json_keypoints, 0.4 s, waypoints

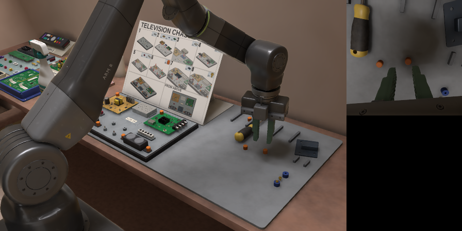R 611 -172 763, 0 1 -100, 26 -96 -1, 25. Base. Camera -167 -620 1355, 61 61 -50, 68 -73 -7
{"arm": {"points": [610.9, -173.2, 883.2, 604.7, -150.8, 763.4, 616.6, -194.1, 763.1]}, "base": [0.0, 0.0, 0.000]}

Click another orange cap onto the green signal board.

{"arm": {"points": [616.8, -180.2, 875.0, 610.8, -158.6, 755.0, 622.2, -202.0, 755.0]}, "base": [-0.1, 0.1, 0.000]}
